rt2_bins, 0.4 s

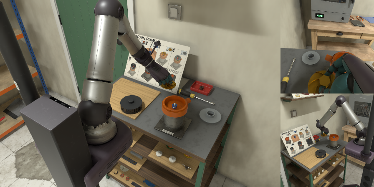R 563 -23 200, 45 -16 -88, -35 -94 0, 13, tips 15 26 124, 16 65 126, 6 45 63, -10 41 57, -22 41 51. Base. Camera -318 -475 896, 64 46 -62, 56 -83 -4

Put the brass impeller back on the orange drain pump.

0 75 80 127 128 128 134 255 128 128 128 128 128 128 128 128 128 128 130 127 128 128 128 128 128 128
